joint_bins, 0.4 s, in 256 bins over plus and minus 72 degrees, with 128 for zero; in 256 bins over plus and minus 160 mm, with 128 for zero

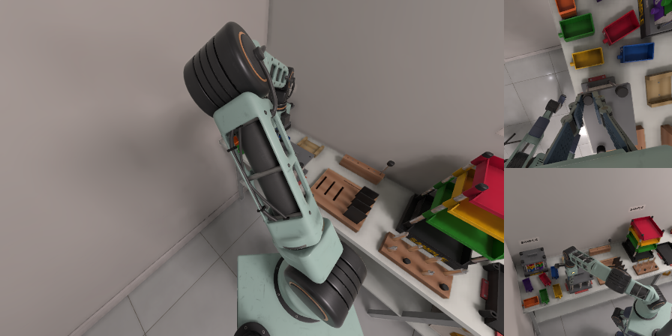R joints -42 43 -59 97 40 64 106, 539 9 135, 0 0 -100, 70 -71 0, 22. Torso joints 338. Base. Camera -3 130 647, 63 -3 -78, -6 -100 0

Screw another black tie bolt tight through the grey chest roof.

121 139 113 128 142 136 206 0 128 128 128 128
